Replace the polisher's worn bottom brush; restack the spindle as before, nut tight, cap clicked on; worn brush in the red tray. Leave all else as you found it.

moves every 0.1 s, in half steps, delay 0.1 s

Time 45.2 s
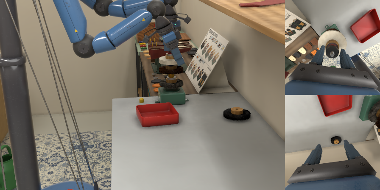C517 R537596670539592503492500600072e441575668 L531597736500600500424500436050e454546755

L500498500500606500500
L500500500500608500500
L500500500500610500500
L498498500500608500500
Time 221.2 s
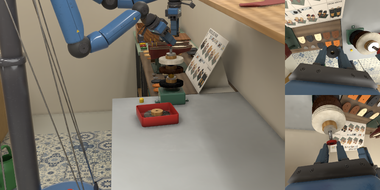C517 R533589738561571536449500586028e434578679 L539587781500600500472500404038e460541776

R500504500
hold
hold
hold
R500512500
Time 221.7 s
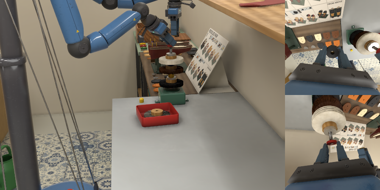C517 R533590738561571536449500586028e434578678 L539587781500600500472500404038e460541776

R502526500
R502528500
R502522500
R500516500
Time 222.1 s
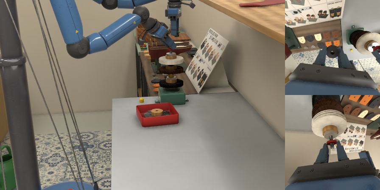C517 R534595738560571536449500586028e432578678 L539587781500600500472500404038e460541776

R500512500
R496506499
R495504497
R495504497
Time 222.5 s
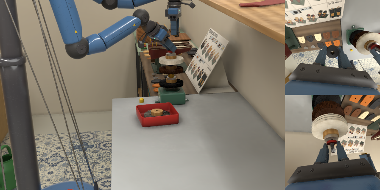C517 R533597737561571536449500586028e431578677 L539587781500600500472500404038e460541776

R495504497
R496506497
R498508500
hold
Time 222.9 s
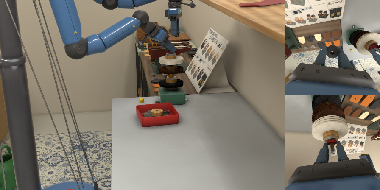C517 R533598737561571536449500586028e431578677 L539587781500600500472500404038e460541776

hold
R498500500500500500500
hold
R498500498500500500520 L498498498
L496498487500502500500
R495500497 L494498470500506500500
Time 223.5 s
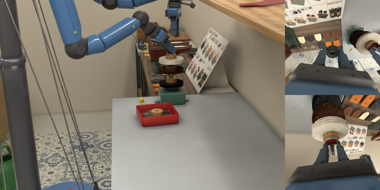C517 R533599737561571536449500586028e431578677 L539587781500600500472500404038e460541776

R484496491 L491498443500512500500
R467488479 L487498420500518500500
R448476465 L483496409500520500500
R436472451 L482496405500520500500
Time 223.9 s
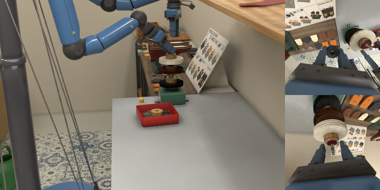C517 R528597734561571536449500586048e425579673 L537587767500600500462500407038e458544768

R457478437500504500500 L482496405500520500500
R491488423500508500500 L483498409500520500500
R522496411500512500500 L487502420500516500500
R539502404500514500500 L491506431500512500500
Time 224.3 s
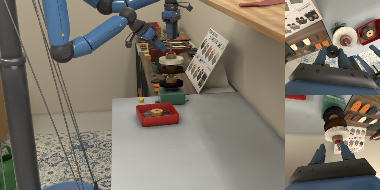C517 R521593719562571534453500588048e417580668 L533587746500600501448501414038e456545758

R546504401500514500500 L494508448
R546504401500514500500 L494508466
R544502403498514500500 L497504485
R540502410498512500500
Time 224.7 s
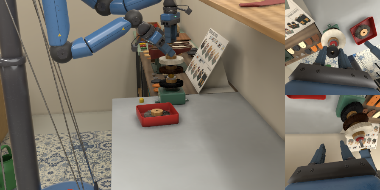C517 R531594697565571527462499592048e419580669 L531588736500600501445501416038e455545755

R530500430498510500500
R519500455500508500500
R510500480500504500500 L500500500
hold
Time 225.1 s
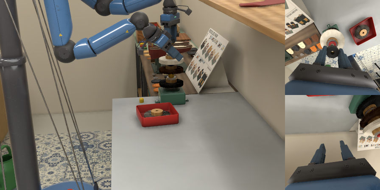C517 R537594683567571523468499595048e422580668 L531588736500600501445501416038e455545755

hold
R498498500
hold
hold
L500500502
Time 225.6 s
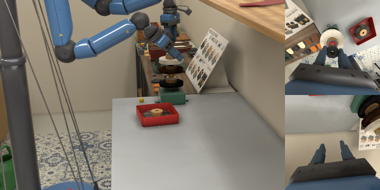C517 R537594683567571523468500595048e422580668 L531588736500600501445501416038e455545754

hold
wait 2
L498500502
L498504502
L500508500
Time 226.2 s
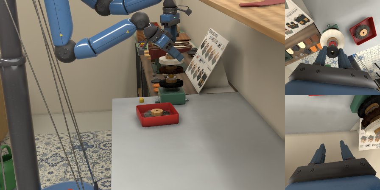C517 R537594683567571523468500595048e422580668 L531589737500600501445501416038e455546755

L500510500
L500510500
L498510500
L498510500
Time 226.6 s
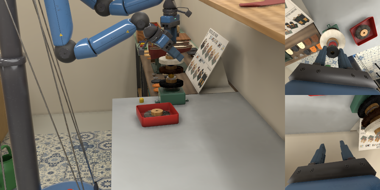C517 R537594683567571523468500595048e422580668 L531591736500600500445500416038e454546755

L500510500
L500508502
L500508502
L498510500
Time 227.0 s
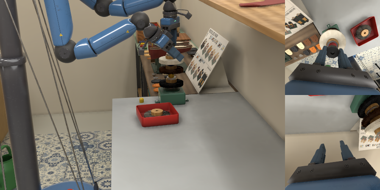C517 R537594683567571523468500595048e422580668 L531593736500600500445500416038e454546755

L498510500
L500510500
L500508502
L500506500
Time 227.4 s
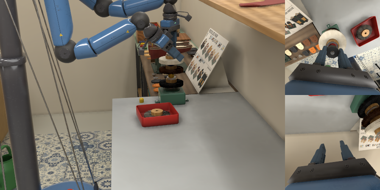C517 R537594683567571523468500595048e422580668 L531596736500600501445501416038e454547755

L500508500
L498506502
L498502502500500500500
hold
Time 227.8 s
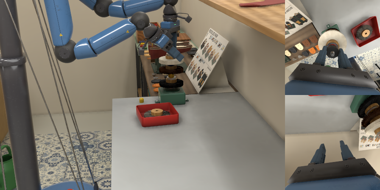C517 R537594683567571523468500595048e422580668 L531597736500600500445500416038e454547755

hold
L498502502500528500500
L498502502500558500500
L498502502500582500500
L498502502500600500500
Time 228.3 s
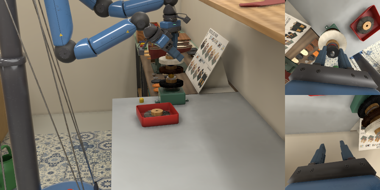C517 R537594683567571523468500595048e422580668 L531597736500600500418500443038e454547755

L498502502500608500500
L498502502500610500500
L498502502500610500500
L498502502500610500500
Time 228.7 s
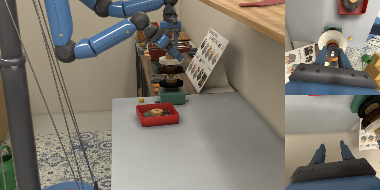C517 R537594683567571523468500595048e422580668 L531597736501600500402501522038e454547755

L498502502500610500500
L498502502502610500500
L498502502502610500500
L498502502500610500500
